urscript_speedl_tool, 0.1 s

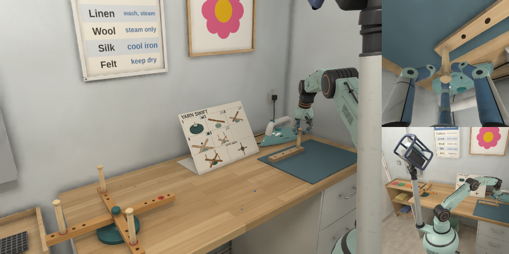R 551 495 1361, 1 97 26, -83 -13 54, 25, tips 0 -20 147, 18 10 147, -18 10 147. Base. Camera 618, -1 31 95, 100 4 0

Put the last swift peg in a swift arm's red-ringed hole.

speedl(in_tool([0.000, 0.000, 0.000, 0.00, 0.00, 0.00]), a=5)
rq_move(224)
set_thumb([0.000, 0.022, 0.001])
set_index([-0.016, -0.007, 0.001])
set_middle([0.016, -0.008, 0.001])
set_base([0.000, 0.000, 0.00])
